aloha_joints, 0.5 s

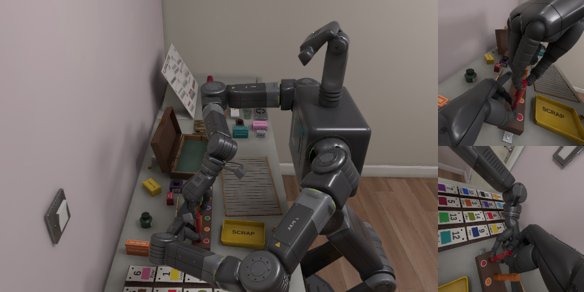R joints 87 6 -93 106 51 -70 66, 379 148 156, 0 0 -100, 75 66 0, 2, tips 15 36 124, 16 60 125, 7 45 63, -10 43 56, -22 42 51. L joints 58 50 -75 83 131 -67 -30, 384 152 72, -64 -38 -67, -51 86 0, 2, tips 16 -35 124, 16 -61 125, 6 -45 62, -10 -43 56, -22 -42 51. Torso joints 312. Base. Camera 310 999 980, 1 -83 -56, -100 -2 2
[1.009, 0.875, -1.315, 1.457, 2.278, -1.162, -0.532, 0.02, 0.016, -0.035, 0.124, 0.016, -0.061, 0.125, 0.006, -0.045, 0.062, -0.010, -0.043, 0.056, -0.022, -0.042, 0.051, 1.521, 0.100, -1.627, 1.848, 0.899, -1.217, 1.143, 0.02, 0.015, 0.036, 0.124, 0.016, 0.060, 0.125, 0.007, 0.045, 0.063, -0.010, 0.043, 0.056, -0.022, 0.042, 0.051, 0.312, 0.000, 0.000, 0.000]

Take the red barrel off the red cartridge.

[1.008, 0.874, -1.316, 1.456, 2.277, -1.161, -0.534, 0.00, 0.016, -0.046, 0.121, 0.017, -0.051, 0.122, 0.006, -0.045, 0.063, -0.010, -0.044, 0.055, -0.022, -0.042, 0.051, 1.539, 0.175, -1.628, 1.736, 1.299, -0.891, 0.335, 0.00, 0.017, 0.047, 0.121, 0.017, 0.049, 0.122, 0.007, 0.045, 0.062, -0.010, 0.044, 0.056, -0.022, 0.042, 0.051, 0.312, 0.000, 0.000, 0.000]
